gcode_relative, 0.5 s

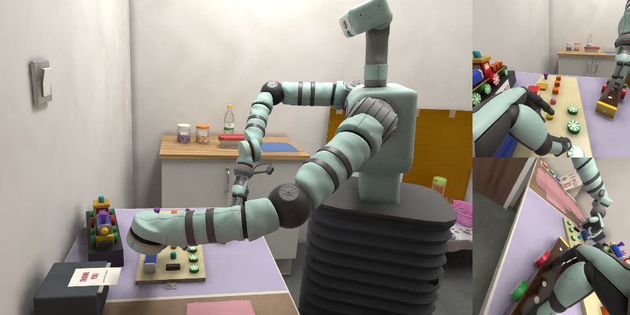R 391 112 38, 0 0 -100, 12 99 0, 58, tips 13 -11 103, 13 82 106, 6 36 62. L 473 384 54, -40 -59 -70, -81 58 -3, 27, tips 13 -12 104, 13 -67 106, 5 -37 62. Base. Camera 145 1145 517, 24 -93 -27, -96 -26 5

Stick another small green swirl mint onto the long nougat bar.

T1 G91 G1 X0.0 Y0.0 Z0.0 A0.0 B0.0 C0.0 S53.7
T2 G91 G1 X-10.8 Y-23.5 Z-11.2 A0.0 B0.0 C0.0 S13.7
T2 M100 (thumb) 0.2 -7.0 -1.1
T2 M100 (index) 0.5 7.1 -1.0
